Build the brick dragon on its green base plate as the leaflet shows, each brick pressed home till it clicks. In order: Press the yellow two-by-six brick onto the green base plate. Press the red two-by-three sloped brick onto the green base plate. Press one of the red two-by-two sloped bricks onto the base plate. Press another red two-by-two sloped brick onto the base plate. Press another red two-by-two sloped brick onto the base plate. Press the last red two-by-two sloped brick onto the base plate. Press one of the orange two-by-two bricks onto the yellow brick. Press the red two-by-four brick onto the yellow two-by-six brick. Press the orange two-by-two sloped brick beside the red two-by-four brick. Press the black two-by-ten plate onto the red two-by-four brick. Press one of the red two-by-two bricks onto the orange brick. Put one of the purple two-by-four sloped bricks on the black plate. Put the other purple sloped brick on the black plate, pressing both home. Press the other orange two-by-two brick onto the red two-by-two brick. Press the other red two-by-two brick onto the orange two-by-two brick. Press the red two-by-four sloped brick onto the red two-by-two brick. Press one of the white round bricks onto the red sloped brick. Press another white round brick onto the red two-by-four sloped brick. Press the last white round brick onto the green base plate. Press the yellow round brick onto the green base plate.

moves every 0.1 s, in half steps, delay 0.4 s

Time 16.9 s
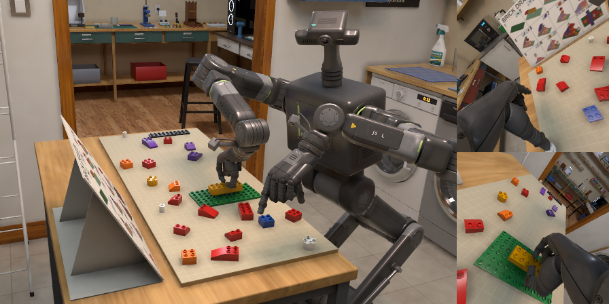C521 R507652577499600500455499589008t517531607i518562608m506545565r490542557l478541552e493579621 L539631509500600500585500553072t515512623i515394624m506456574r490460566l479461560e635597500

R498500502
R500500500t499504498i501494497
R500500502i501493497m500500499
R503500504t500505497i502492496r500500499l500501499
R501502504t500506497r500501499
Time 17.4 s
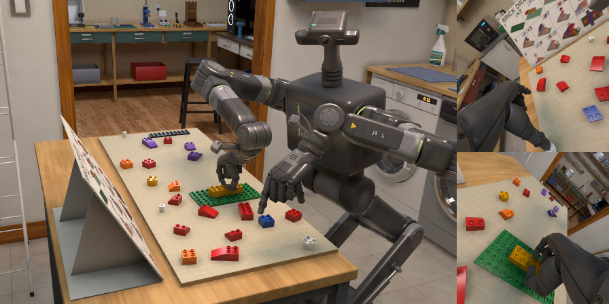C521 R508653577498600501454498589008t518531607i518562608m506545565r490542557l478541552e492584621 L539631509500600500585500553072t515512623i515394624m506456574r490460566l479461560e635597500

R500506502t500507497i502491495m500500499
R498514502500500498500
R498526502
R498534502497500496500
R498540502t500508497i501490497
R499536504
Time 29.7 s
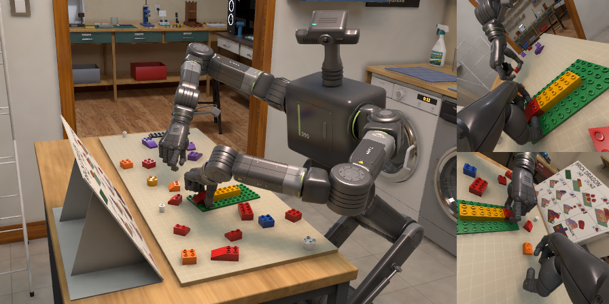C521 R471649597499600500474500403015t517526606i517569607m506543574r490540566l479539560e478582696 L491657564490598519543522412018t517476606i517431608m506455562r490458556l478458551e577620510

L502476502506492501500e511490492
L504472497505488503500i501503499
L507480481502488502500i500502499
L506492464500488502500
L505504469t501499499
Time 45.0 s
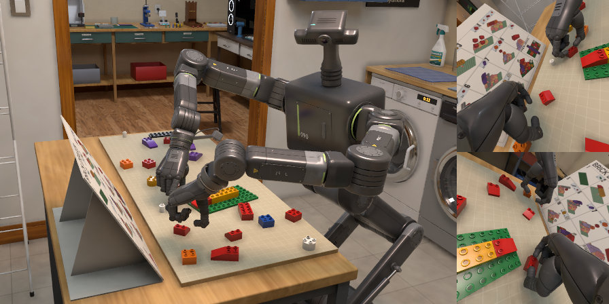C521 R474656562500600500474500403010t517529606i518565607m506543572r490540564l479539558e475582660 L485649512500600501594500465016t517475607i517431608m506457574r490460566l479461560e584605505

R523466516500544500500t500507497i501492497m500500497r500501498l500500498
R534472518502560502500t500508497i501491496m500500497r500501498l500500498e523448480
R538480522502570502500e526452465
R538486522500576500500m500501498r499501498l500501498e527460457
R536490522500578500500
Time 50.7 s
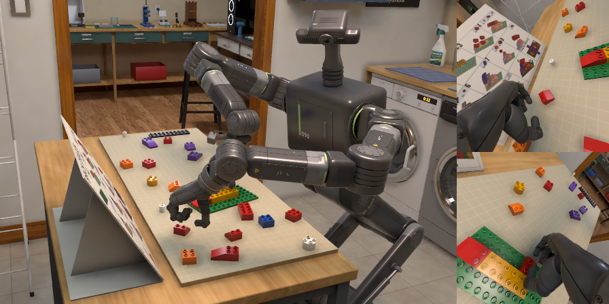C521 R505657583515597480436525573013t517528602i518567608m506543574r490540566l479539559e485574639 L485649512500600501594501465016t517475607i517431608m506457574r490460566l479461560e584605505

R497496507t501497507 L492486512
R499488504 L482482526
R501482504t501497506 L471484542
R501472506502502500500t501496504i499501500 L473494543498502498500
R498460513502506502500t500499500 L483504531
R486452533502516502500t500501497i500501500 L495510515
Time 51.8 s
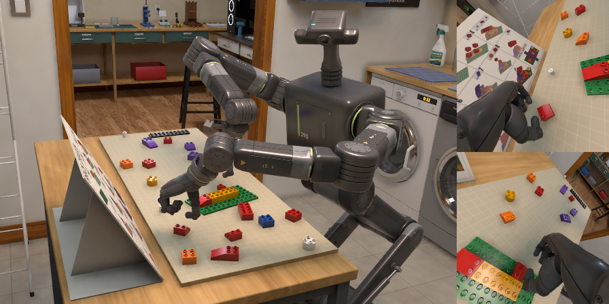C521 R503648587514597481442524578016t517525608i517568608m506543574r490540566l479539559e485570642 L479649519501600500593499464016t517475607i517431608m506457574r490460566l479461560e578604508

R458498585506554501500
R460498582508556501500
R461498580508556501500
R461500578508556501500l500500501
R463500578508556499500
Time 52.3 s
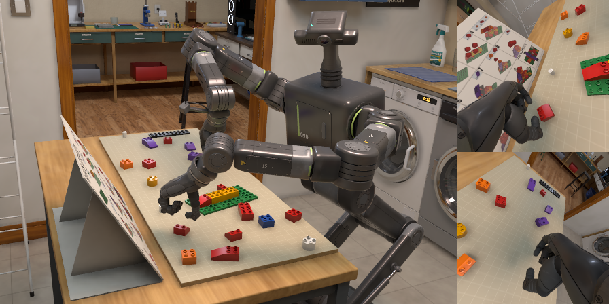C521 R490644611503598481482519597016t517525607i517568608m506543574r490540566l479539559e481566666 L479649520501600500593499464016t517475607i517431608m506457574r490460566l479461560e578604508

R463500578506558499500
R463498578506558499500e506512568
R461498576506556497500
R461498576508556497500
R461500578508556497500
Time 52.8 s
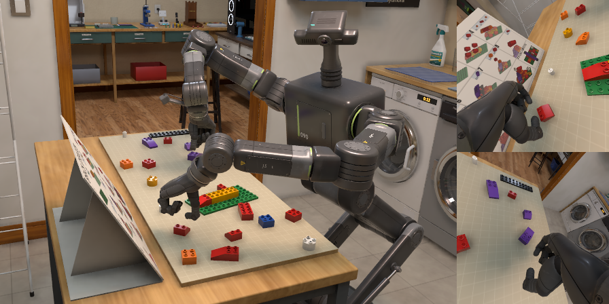C521 R481644629497599487525513596016t517525607i517568608m506543574r490540566l478539560e480569680 L479649520501600500593499464016t517475607i517431608m506457574r490460566l479461560e578604508

R461500578506556497500
R459498580505556495500e513544571
R460498582505554495500e514548567
R458500585505552495500e516542558
R457502587503550495500e517540552
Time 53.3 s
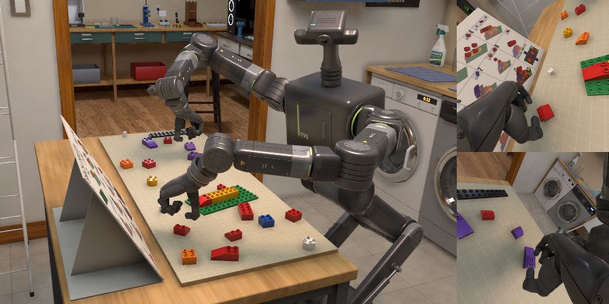C521 R471644648495600494568508573016t517525607i517568608m506543574r490540566l478539560e482574698 L479649520501600500593499464016t517475607i517431608m506457574r490460566l479461560e578604508

R455504589503548495500e519544549
R458508585502540498500
R465512575502532498500
R475516553502522500500
R486518533502512500500
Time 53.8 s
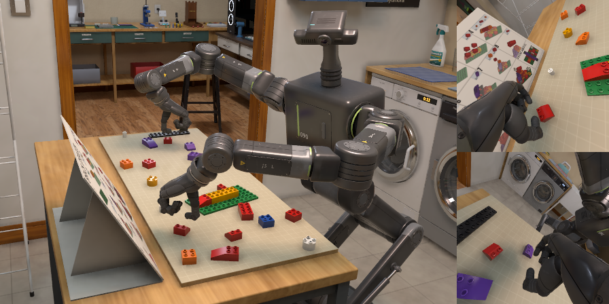C521 R460644669499600498593502536016t517525607i517568608m506543574r490540566l478539560e486585714 L479649520501600500593499464016t517475607i517431608m506457574r490460566l479461560e578604508

R493514516502504500500
hold
hold
hold
hold
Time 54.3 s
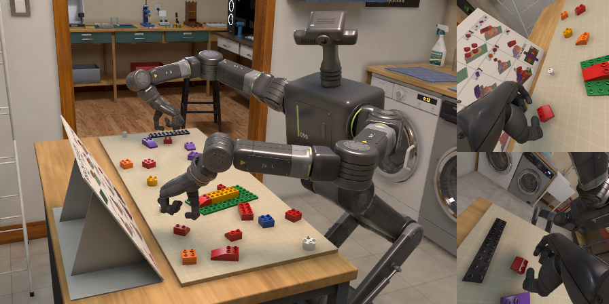C521 R453649684501600499599499515016t517525607i517568608m506543574r490540566l478539560e489592721 L479649520501600500593499464016t517475607i517431608m506457574r490460566l479461560e578604508

hold
R504496497
L504498497
R504496497
hold
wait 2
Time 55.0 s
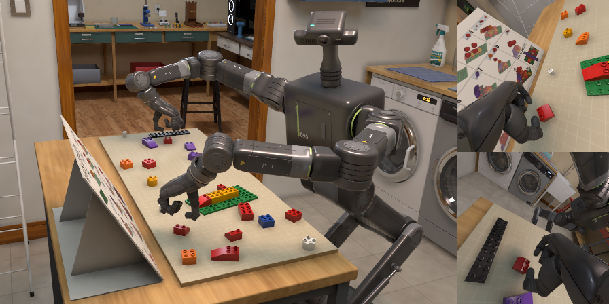C521 R453649684501600500599499515016t517525607i517568608m506543574r490540566l478539560e489592721 L479649520501600500593499464016t517475607i517431608m506457574r490460566l479461560e578604508

L504516501500498502500
L506534501
L508538501
L504528501502500502500i500503500
L502514500t501497500i501505500
L502506500i501505500
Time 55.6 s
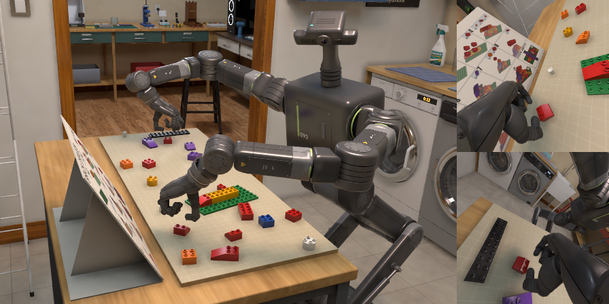C521 R453649684501600500599499516016t517525607i517568608m506543574r490540566l478539560e489592721 L479651520500600500594500465016t517475607i517431608m506457574r490460566l479461560e578605507

Lt500496500i500501500
Lt500501499i500501499
Lt500498498i501504498m500500499r500500499l500500499
L502498500i501505498m500500497r500500498l500500498
L502494500t500497499r500500497l500500497
L502490502i500504499m500500497r500500497
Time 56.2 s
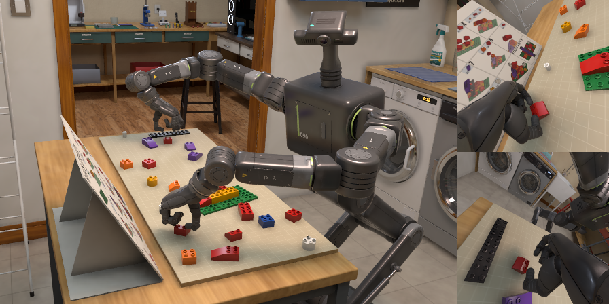C521 R453649684501600500599499516016t517525607i517568608m506543574r490540566l478539560e489592720 L480656520499600501594501465012t517472607i517435608m506457574r490460566l479461560e579608507

L501480504t500497499i500505499m500500497l501499498
L498470513500504500500t500496498i501506498r500499498l501499498
L487460539500510500500t500495498i501507497m500500498r500499498l500499498e476478514
L474458572498518500500t500494498i501508497m500499498r500499498l500500498e459476523
L465466600498528500500t500493497m500500497r500499497l500500498e443482536
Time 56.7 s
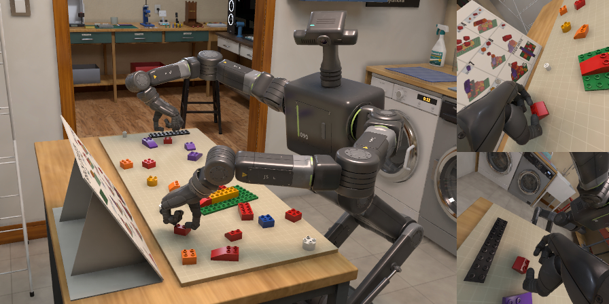C521 R453649684501600500599499516016t517525607i517568608m506543574r490540566l478539560e489592720 L480655520500600501594500465010t517472606i518436608m506457569r490460562l479460556e579608507

L468478617500536500500i502509496m500500497l500499498e438494541
L491480623500540500500e455496532
L522486622500540500500t501492496m500499498r499499498l500499498e475500519
L556486612500540502500e504500497
L577490600500536502500e518500487
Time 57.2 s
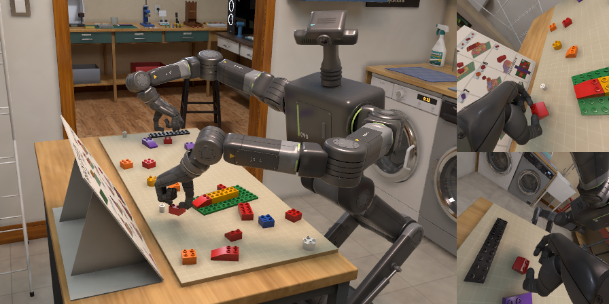C521 R453649684501600500599499516016t517525607i517568608m506543574r490540566l478539560e489591720 L473647538500600500586500448010t517472607i518436608m506456565r490458558l478459553e569603513

L579506577500528500500e522506484
L566520561502522500500e514512489
L543530535502512500500
L524528518502506500500
L509516505
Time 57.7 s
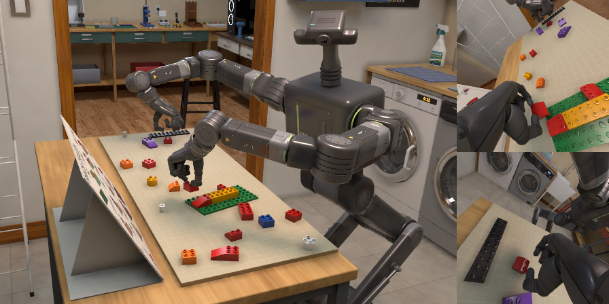C521 R453649684501600500599499515016t517525607i517568608m506543574r490540566l478539560e489592720 L483645563499600499567500426011t518471607i518436608m506455564r490458557l478458551e569603514

hold
hold
hold
hold
L505508495504498497500
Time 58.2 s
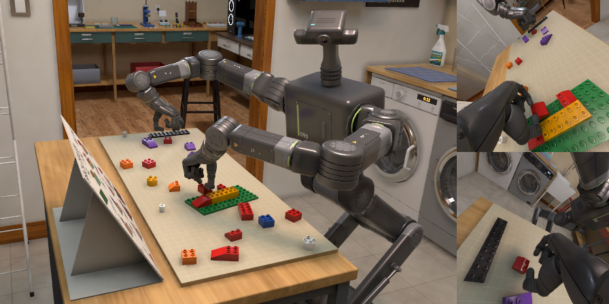C521 R453649684501600500599499516016t517525607i517568608m506543574r490540566l478539560e489591720 L490651570499600500561501421011t518471607i518436608m506455564r490458557l478458551e571606512

L507516493506494497500
L507514495
L506506497
hold
L503500495
L506500497
L506500499
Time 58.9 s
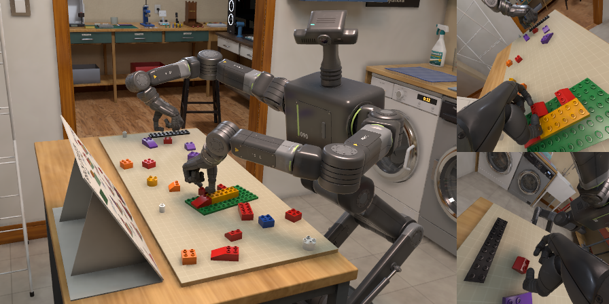C521 R453649684501600500599499515016t517525607i517568608m506543574r490540566l478539560e489591720 L491653569501600503563502422011t518471607i518436608m506455564r490458557l478458551e573608511

L504500501
L500500502
L502502500
L502504500
L504506499
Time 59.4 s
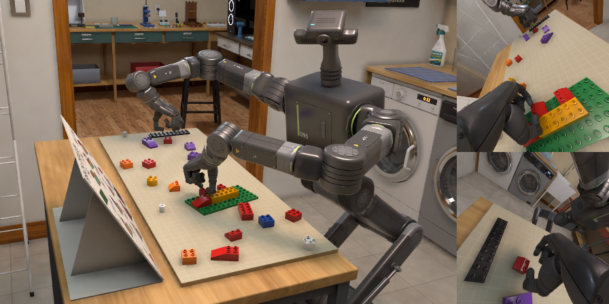C521 R453649684501600500599499515016t517525607i517568608m506543574r490540566l478539560e489591720 L491653569500600503563502422011t518471607i518436608m506455564r490458557l478458551e573608511

L504508499
L504508499
hold
hold
L504504499t500496498i501505498
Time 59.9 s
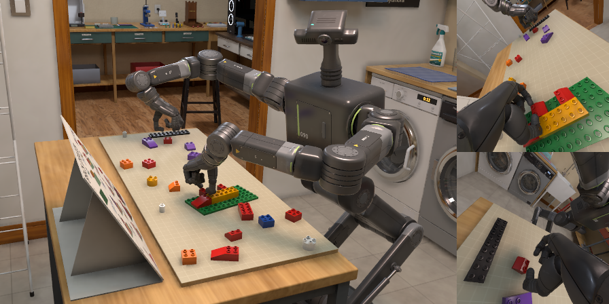C521 R453649684501600500599499516016t517525607i517568608m506543574r490540566l478539560e489591720 L491653569500600503563502422011t518471607i518436608m506455564r490458557l478458551e573608511

L504500499t500500501i500501500
L504496499t500501500i500499500
L502492502496500499500t500502500i500498500
L501486508487500494500t500504501i500497500
L501486516478500488500t500502500m500501503r500500502l500501501
L500498524472500481500i499499500m500501506r500501504l500500503
L499516527471500477500m500500506l500501503
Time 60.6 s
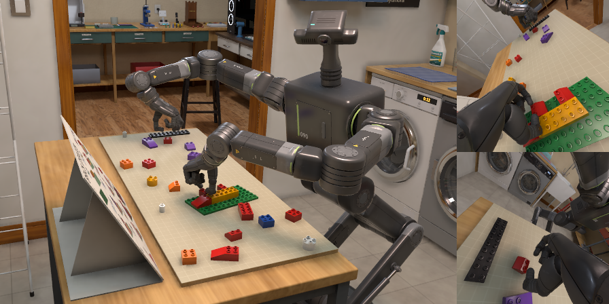C521 R453649684501600500599499515016t517525607i517568608m506543574r490540566l478539560e489591720 L491654569501600502563501422011t518472606i518435608m506455564r490458557l478458551e573608511

L499528518481500483500t499500500m500500506r501503504l501502506e460482536
L501532506m500500505r500502504
L504528499498500500500r500501503
L506528499r500500502l500500502
hold
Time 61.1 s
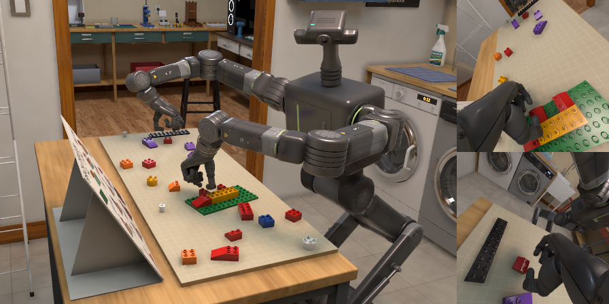C521 R453649684501600500599499515016t517525607i517568608m506543574r490540566l478539560e489591720 L491654573515597483561478424015t518474607i517433608m506456570r490459560l478459554e564601518

L502524500t500501503r500499501
Lr500499501
R500498498 Lt500501504
Lt500502505
L502514500
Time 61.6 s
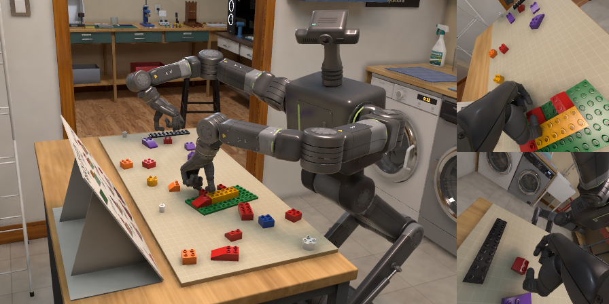C521 R453649684501600500599499516016t517525607i517568608m506543574r490540566l478539560e488591720 L492657573515597481562475425013t517473603i517433608m506456574r490461565l478461559e561601520

L502500500t500502506
L502490500
L504484497t500503506
R504506497 L507474493502498502500t500504504i500499500
R504522497500502502500e498514502 L510460486502492502500
R502532500e496520501 L516454467503480504500t500500498
R502532502e498516500 L524458441505462505500t500498497
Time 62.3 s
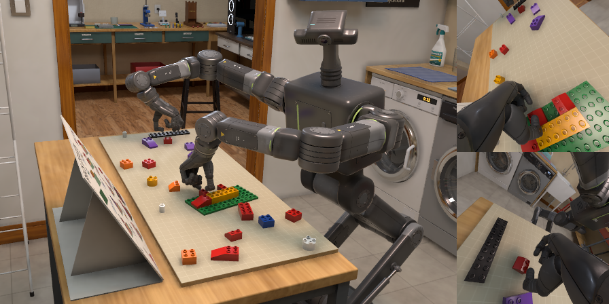C521 R453649684501600500599499515016t517525607i517568608m506543574r490540566l478539560e489591720 L491655573516597481561475425014t517473607i517433608m506456574r490460565l478461559e561600520

R502522500t500505500i500495500e498508498 L530470419505448507500t500498497r500500501
Re500502498 L535482413506440509500
R502502500i501495500 L536492414506438509500
Rt500500499i500499500 L533496421506436509500e575488464
Rt500500498i501497498m500500499l501500499 L531498423504436509500
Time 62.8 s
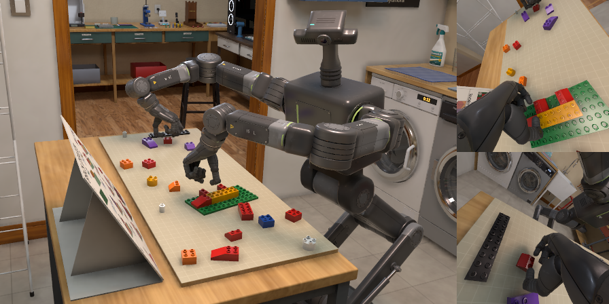C521 R452655684500600500599500515015t517525607i517568608m506543574r490540566l478539560e488594720 L494647565516598486574478437016t517475608i517432608m506456574r490460565l478461559e567596515

Rt500502498i501496498m500500497r500500498l501500498 L531496425502436510500
R502498500t500503499i500495498r500500497l500500497 L531498423500434510500
R502494500i500496499m500500497r500500497 L533496421498434511500
R504486497m500500497r500501498l500500498 L534496419498436511500
R505474495i501496499r500501498l500501498 L536498416498440511500e553498489
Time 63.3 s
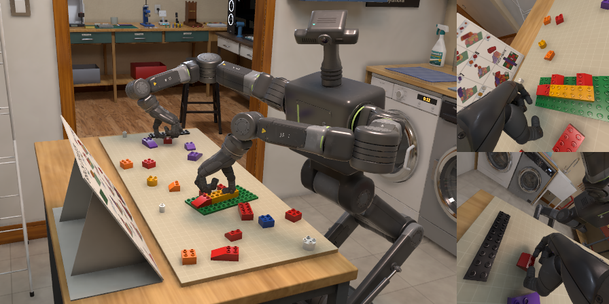C521 R453656683500600500599500515011t517528606i518564607m506543573r490540566l479539559e488594720 L502645545512599498598488483016t517475607i517432608m506456574r490460566l478461559e587593505

R515460479500504502500t501505498i501494498m500500498r500501498 L535502421497448509500e543500492
R528448452500510502500 L530506428497458507500e535504494
R543448421500516500500t501506497i501493497m500501498r500501498l501501498 L525512445497470505500e526508495
R555456397500520500500 L516516463496482503500
R563468383500526500500t500508497i501491497m500500497r500501497l500501498 L509514482
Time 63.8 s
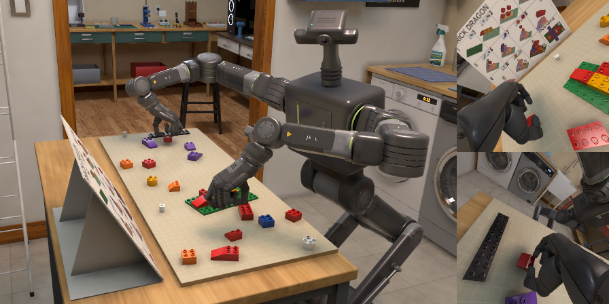C521 R453652682500600500599500514010t517529607i518564608m506544569r490541561l478540555e488594720 L510645524503600501592497540016t517475607i517432608m506456574r490460566l478461559e604593500

R566478379498528498500e484474466
R566484379498530498500i502491496m500500497r499501498l500500498e483472462 L504502499
R566488379498532500500e481482461
R566488379498536500500e479492459
R564490381498536498500e480488457
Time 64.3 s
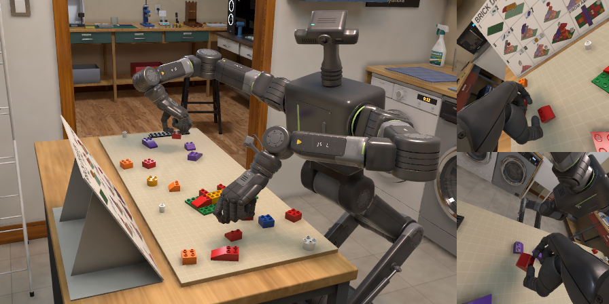C521 R466643658499600501600501496010t518529607i517564609m506544565r490542558l478542553e486589715 L513648515500600499585500553016t517475607i517432608m506456574r490460566l478461559e608595499

R563490383498536498500e481480449
R562492381498536500500e481476440
R562490381498536500500e485470436
R565490383498536500500e487466429
R564490381498536500500e490464422
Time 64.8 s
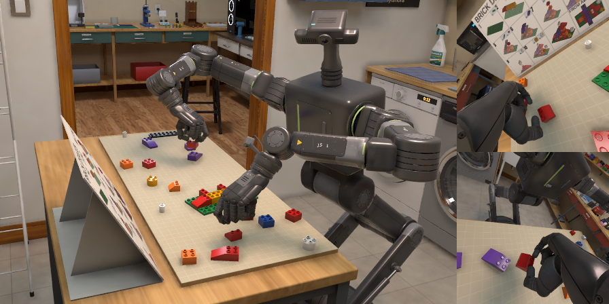C521 R481640629500600501595501468010t517529607i518564609m506544563r490543557l478541551e481584704 L513649515500600499585500553016t517475607i517432608m506456574r490460566l478461559e608595499

R564490379496534501500e495460414
R562492379496532499500
R564494379496532499500
R564506379498530500500
R564518379498528500500
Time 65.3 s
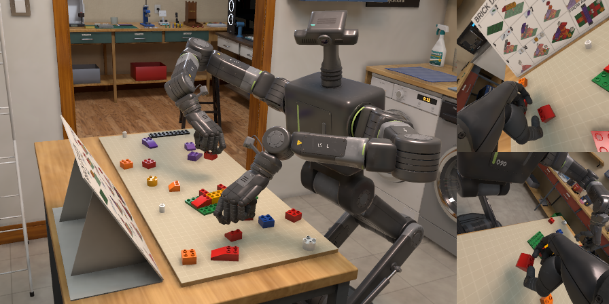C521 R497638599500600501581501441010t517529607i518564609m506544563r490543557l478541551e478575686 L514649515500600499585500553016t517475607i517432608m506456574r490460566l478461559e608595499

R554536395498522500500
R543552421496518501500
R524554453496512501500
R510546478
R501528494
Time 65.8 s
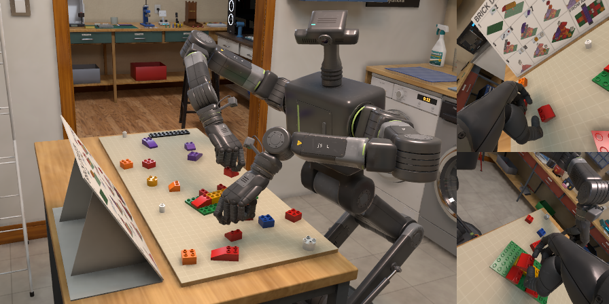C521 R512641571501600501565501424010t517529607i518564609m506544563r490543557l478541551e481567659 L514649515500600499585500553016t517475607i517432608m506456574r490460566l478461559e608595499

hold
hold
hold
R500498502500502500500
hold
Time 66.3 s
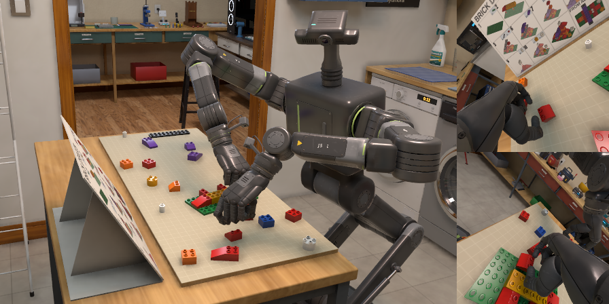C521 R515651564501600500561500421010t517529607i518564609m506544563r490543557l478541551e483569650 L514649515500600499585500553016t517475607i517432608m506456574r490460566l478461559e608595499

L498498502
L499498504
hold
hold
hold
R497506509500502500500
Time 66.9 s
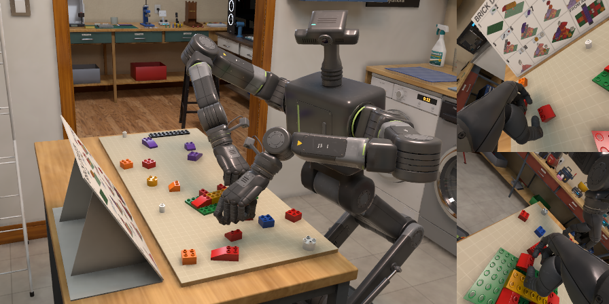C521 R515651564500600500560500420010t517529607i518564609m506544563r490543557l478541551e483569650 L513649515500600500585500553016t517475607i517432608m506456574r490460566l478461559e608595499

R494514513500506500500
R494514511
R499506506
R501502506
hold
R499502504
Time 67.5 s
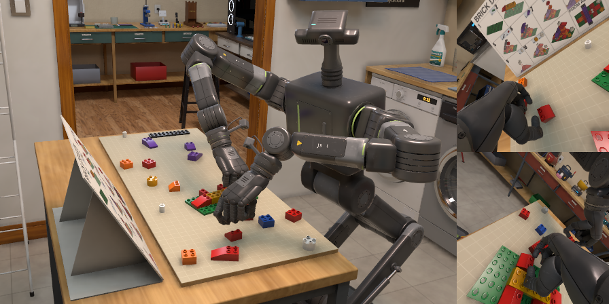C521 R514653565500600500558500419010t517529607i518564609m506544563r490543557l478541551e482569651 L513649515500600500585500553016t517475607i517432608m506456574r490460566l478461559e608595499

R496500503
R498500502
R502500502
R502502502
R503504504
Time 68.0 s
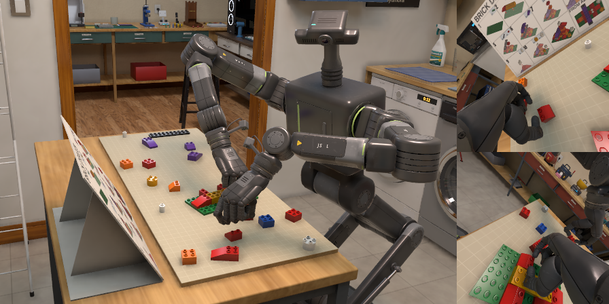C521 R514653565500600500558500419010t518529607i518564608m506544563r490543557l478541551e482569651 L513649515500600500585500553016t517475607i517432608m506456574r490460566l478461559e608595499

R501506504t502508496i501491495m500501499r500500499
R501508504
R501508504
R503508504
hold
hold
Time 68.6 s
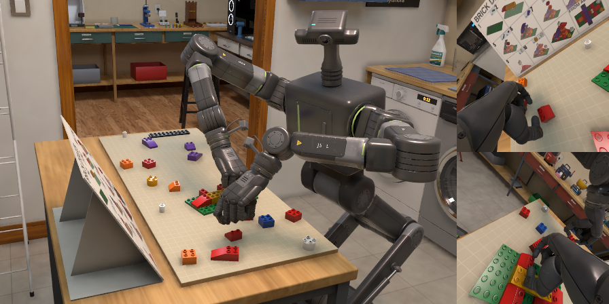C521 R514653565500600500558500419010t518529607i518564608m506545563r490543556l478541551e482570651 L513649515500600499585500553016t517475607i517432608m506456574r490460566l478461559e608595499

R503504504t501504499i501495498
R503500504t500500501i500499500
R503496504t500499500i500501500
R505492503500500502500t500498500i500502500
R510488500507500507500t500497500i500503500
R516486497517500513500t500498500m500499504r500498502l500499502 L500496502
R523500494528500519500m500499506r500499504l500499503
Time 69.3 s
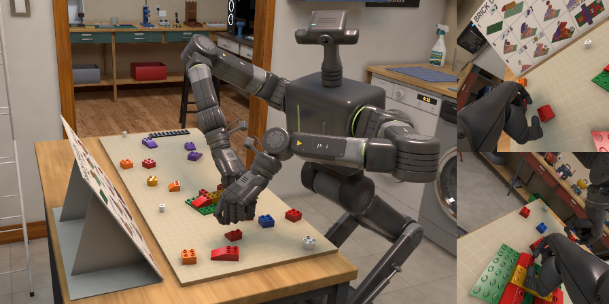C521 R513654565500600500558500419011t518529607i518564608m506545562r490543556l478541551e482570651 L513649515500600500585500553016t517475607i517432608m506456574r490460566l478461559e608595499

R527516493530500521500m500500506r500499503
R521528494521500515500m500500506r500499506l501499505
R508530499m500500505
R499528504500500502500m500499504r500499505l501499504
R495530507i499502501r500500502
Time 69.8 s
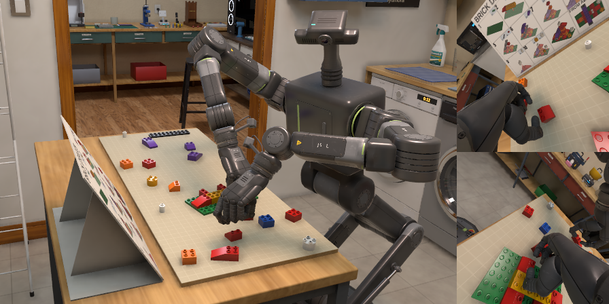C521 R517653565491599513557516420014t518526607i518567608m506544567r490541559l478540554e489562644 L513648515500600499585500553016t517475607i517432608m506456574r490460566l478461559e608595499

Rt499500501r500500501
R494520501t497499502
hold
Rt496499503m500501501
Rt495500503
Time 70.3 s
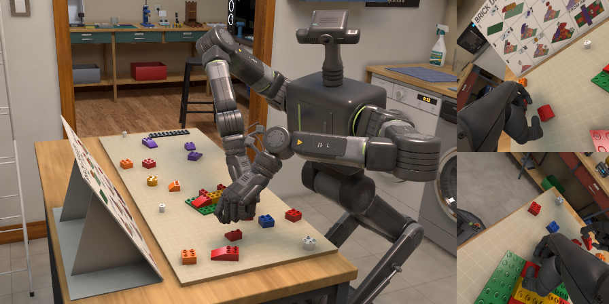C521 R519657565486597519556524421013t519527604i517567608m506543573r490540565l479539559e495560635 L514648516500600499585500553016t517475607i517432608m506456574r490460566l478461559e608595499

R492510503
R492490503t495499503m499501502
R490482502t494499504
R492482501m500500501
R497498505t497499502m500500499
R501516506t501499500i500499500
R501526504t502500499
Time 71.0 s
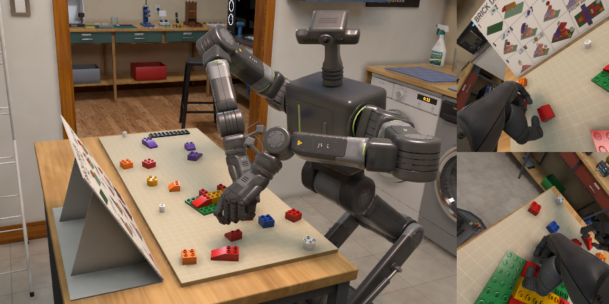C521 R518656565486597520556524421014t517527606i517568608m506544574r490540565l479539559e495560636 L513649515500600500585500553016t517475607i517432608m506456574r490460566l478461559e608595499

R499532504t503500500
R497534505t504501500
hold
Rt504500503i499501501
Rt503499506
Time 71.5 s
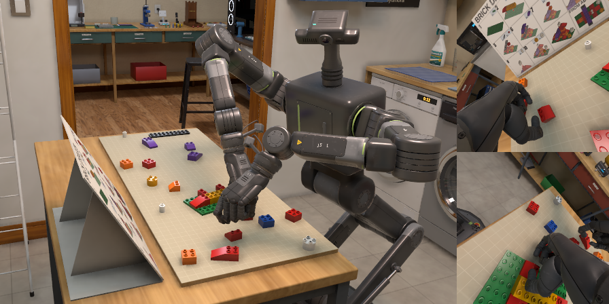C521 R518656564486597518556523421015t514525606i518567607m506544574r490540565l479539559e495560636 L514648515500600499585500553016t517475607i517432608m506456574r490460566l478461559e608595499

hold
R503522506t503498507m501500501
R505508505t503498507
R507492505t503497508
R507486505
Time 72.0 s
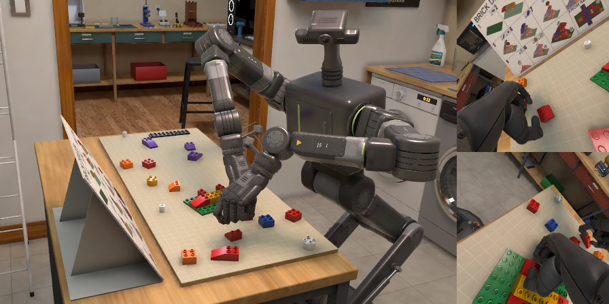C521 R517657565485597518556524421013t517528602i517567608m506544573r490540565l479539559e495560635 L513649516500600499585500553016t517475607i517432608m506456574r490460566l478461559e608595499

R503480508 L501498504
R494464511t500499501 L504514509
R479452518t498501498 L506532511500500500500
R446450538497500496500t498502497m499500500 L505538507
R410456556495500497500r500500501 L501530504t500498500i500503500
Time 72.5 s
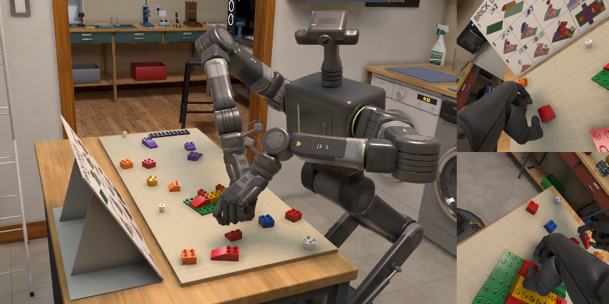C521 R518655564486597520556524421015t519525609i517568608m507544574r490540565l479539559e495559636 L513649515500600500585500553016t517475607i517432608m506456574r490460566l478461559e608595499

R389470572493500495500 L498516502t500496500i500505500
R382484578493500495500 L499506504t500496500i501505500
R380494578493498495500 Lt500496500i501505500
R381498576493498495500e453572600 Lt500501499i500502499
R382500578493498493500e460576596 Lt500498498i500504498m500500499r500500498l501500499
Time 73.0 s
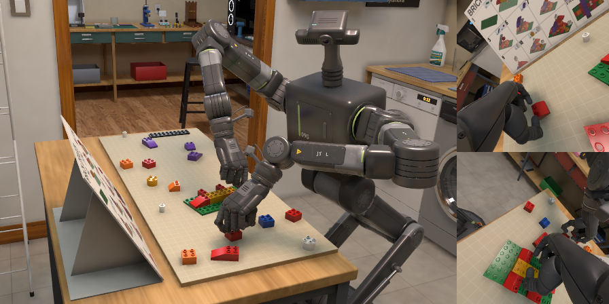C521 R508645571487598518557522421014t518526607i517568608m506544574r490540566l479539559e490558649 L514655516500600500585500553015t517474607i517432608m506456574r490460566l478461559e608598499

R380500580493500493500 Lm500500497r500500497l501500497
R380498578493498495500 L502496502t501496499i501504499r500500497
R383500576493498495500 L502492502i501505498m500500497r500500497l500500498
R383500576493498495500 L500484502500502500500t500495498i501507498m500500497r500500497l500499498
R381500576493500495500 L497474507500508500500t500494497i501507497m500500497l500499498
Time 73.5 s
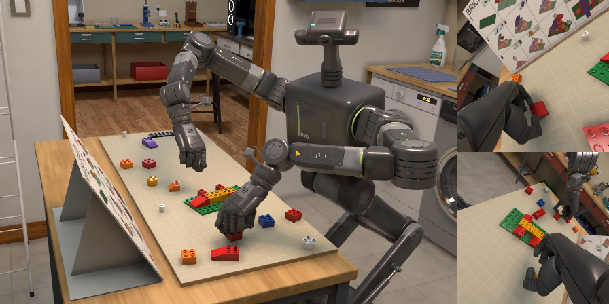C521 R479644589492599511558514420014t518527607i517568608m506544574r490540566l479539559e478571675 L514656516500600500585500553011t517472606i518436608m506456574r490460566l479461559e608598499

R385502573493500495500 L494466521500522502500t500493497i501508497m500500497r500499497l500499498
R389504572493498495500 L489462539500536502500
R405510561 L485470551502550500500t500492497i502509496m500500497r500499498l500499498e491482504
R424516550498500498500 L482478558502562500500
R451518531 L482486558500566500500t500492496m500499498r499499498l500499498
